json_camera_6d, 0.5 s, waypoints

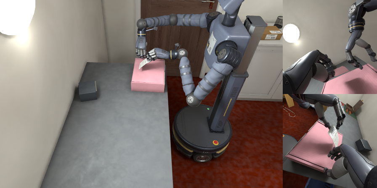R 26 -298 1645, 15 64 76, -18 77 -61, 39, tips 15 20 124, 21 74 125, 4 74 125, -13 75 122, -28 77 109. L 60 -249 1512, -71 40 58, 70 49 51, 18, tips 15 -31 124, 21 -63 125, 4 -63 125, -13 -64 122, -27 -66 109. Base. Camera 1879, 1 -71 -70
{"right": {"position": [0.026, -0.298, 1.645], "rotation": [0.973, 0.045, -0.228, -0.179, 0.769, -0.614], "gripper": 0.039, "thumb": [0.015, 0.020, 0.124], "index": [0.021, 0.074, 0.125], "middle": [0.004, 0.074, 0.125], "ring": [-0.013, 0.075, 0.122], "little": [-0.028, 0.077, 0.109]}, "left": {"position": [0.060, -0.249, 1.512], "rotation": [0.082, -0.772, 0.630, 0.702, 0.494, 0.514], "gripper": 0.018, "thumb": [0.015, -0.031, 0.124], "index": [0.021, -0.063, 0.125], "middle": [0.004, -0.063, 0.125], "ring": [-0.013, -0.064, 0.122], "little": [-0.027, -0.066, 0.109]}, "base": [0.000, 0.000, 0.000]}

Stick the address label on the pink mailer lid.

{"right": {"position": [0.026, -0.298, 1.644], "rotation": [0.972, 0.046, -0.232, -0.182, 0.771, -0.610], "gripper": 0.040, "thumb": [0.015, 0.021, 0.124], "index": [0.021, 0.074, 0.125], "middle": [0.004, 0.074, 0.125], "ring": [-0.013, 0.075, 0.122], "little": [-0.027, 0.076, 0.109]}, "left": {"position": [0.067, -0.239, 1.518], "rotation": [0.084, -0.766, 0.637, 0.702, 0.499, 0.508], "gripper": 0.019, "thumb": [0.016, -0.030, 0.124], "index": [0.021, -0.064, 0.126], "middle": [0.004, -0.064, 0.124], "ring": [-0.013, -0.064, 0.122], "little": [-0.027, -0.066, 0.109]}, "base": [0.000, 0.000, 0.000]}
